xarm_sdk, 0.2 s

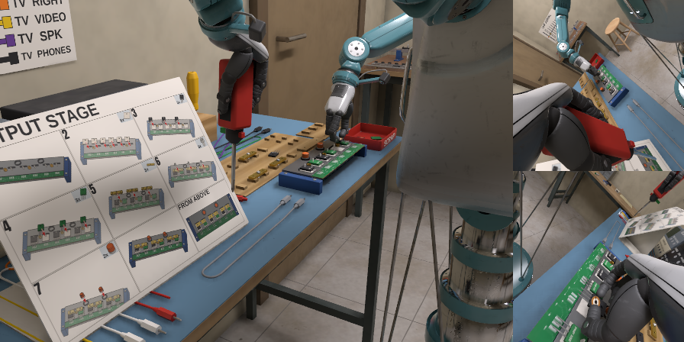R 407 -125 56, 0 2 -100, -15 99 2, 7, tips 18 31 106, 18 61 108, 7 44 66. L 327 303 247, 17 3 -99, -18 98 0, 35, tips 1 -14 123, 22 -61 125, 3 -66 126. Base. Camera -214 893 453, 61 -70 -37, -76 -65 -1
right.set_servo_cartesian([406.9, -124.9, 56.0, 178.6, -0.1, -171.4])
right.set_gripper_position(64)
right.move_thumb(18.0, 30.6, 106.4)
right.move_index(18.5, 61.3, 108.1)
right.move_middle(6.6, 44.5, 65.6)
left.set_servo_cartesian([327.0, 303.5, 247.4, -180.0, 9.8, -169.9])
left.set_gripper_position(310)
left.move_thumb(1.2, -13.5, 122.6)
left.move_index(22.1, -61.1, 124.7)
left.move_middle(3.0, -66.0, 125.7)
base.move(0.0, 0.0, 0.0)

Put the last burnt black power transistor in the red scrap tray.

right.set_servo_cartesian([410.7, -140.2, 63.5, 179.8, 2.4, -169.1])
right.set_gripper_position(36)
right.move_thumb(17.8, 31.9, 105.3)
right.move_index(18.9, 58.0, 106.8)
right.move_middle(6.6, 44.1, 65.8)
left.set_servo_cartesian([326.5, 303.1, 248.5, -180.0, 9.9, -169.9])
left.set_gripper_position(177)
left.move_thumb(7.2, -38.5, 118.6)
left.move_index(21.1, -49.2, 120.0)
left.move_middle(3.2, -56.7, 122.3)
base.move(-0.1, 0.0, 0.0)
